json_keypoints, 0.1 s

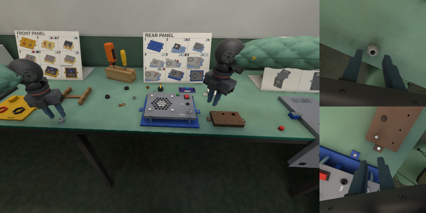R 606 -199 100, 0 0 -100, -79 -61 0, 18. L 542 484 44, 0 0 -100, 25 -97 0, 36. Base. Head 3 41. Camera 143 6 469, 75 4 -66, 5 -100 0
{"right": {"points": [605.8, -198.8, 220.2, 621.2, -187.5, 100.3, 591.0, -210.6, 100.2]}, "left": {"points": [541.6, 484.8, 164.3, 549.1, 457.4, 44.4, 535.1, 511.6, 44.2]}, "base": [0.0, 0.0, 0.000], "head": [0.052, 0.716]}

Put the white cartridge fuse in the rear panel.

{"right": {"points": [609.4, -211.9, 220.1, 618.3, -195.2, 100.1, 601.3, -229.1, 100.1]}, "left": {"points": [541.6, 484.7, 164.2, 549.1, 457.3, 44.3, 535.1, 511.5, 44.2]}, "base": [0.0, 0.1, 0.000], "head": [0.054, 0.716]}
